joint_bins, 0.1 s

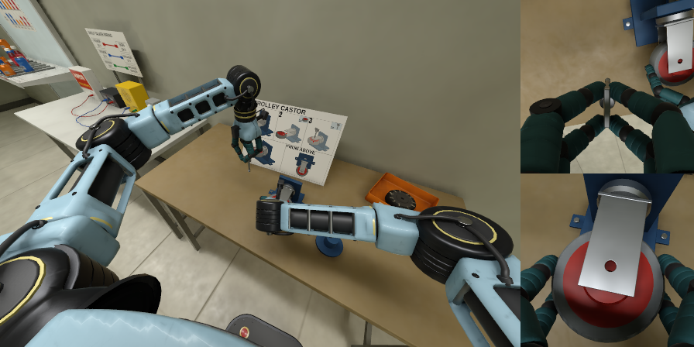R joints 80 -2 -107 92 -142 79 11, 478 104 910, 64 5 -77, 9 -100 1, 89, tips 19 -51 131, 19 53 132, -19 52 132, -19 -51 132. L joints 87 45 -74 88 -93 104 -69, 524 236 1070, 0 0 -100, -36 -93 0, 0, tips 18 7 131, 19 -8 131, -19 -7 130, -19 7 130. Torso joints 733. Base. Camera 130 32 1435, 65 26 -71, 38 -93 0

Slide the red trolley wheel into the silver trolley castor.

128 128 128 127 128 127 127 167 128 128 128 128 128 128 128 128 128 128 128 128 128 128 128 128 128 128 128 0 128 128 128 128 128 128 128 128 128 128 128 128 128 128 128 128
